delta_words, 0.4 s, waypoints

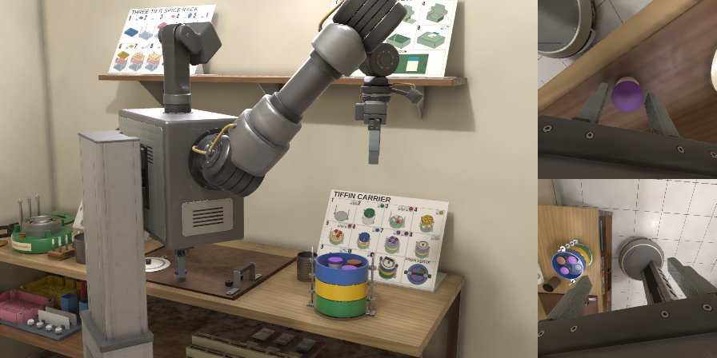R 236 200 1327, 0 100 0, -20 0 -98, 110. L -291 671 1884, 0 100 0, -26 0 97, 54. Camera 715, 0 19 98, 100 0 0

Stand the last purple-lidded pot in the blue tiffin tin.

R right 0 L down 1 tipaway 0 close 40
